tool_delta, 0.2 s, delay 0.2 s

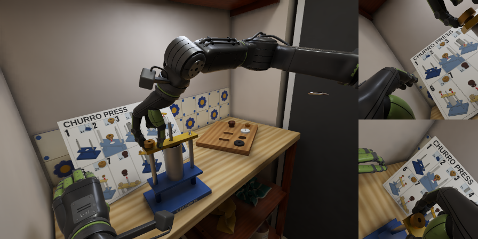R -89 189 393, -1 100 0, -88 -1 48, 39, tips 15 22 125, 24 73 125, 8 79 127, -10 41 66, -22 39 60. L -221 277 301, -44 64 63, 38 77 -52, 96, tips 15 12 123, 21 -106 124, 4 -106 125, -13 -107 122, -28 -104 102. Base. Camera 407, -3 32 95, 100 9 0

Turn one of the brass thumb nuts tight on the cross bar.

R477521501501499500494t500501499i499498499m499490498r500500500l500500500 L502499499500500500500m500500500 B500500499
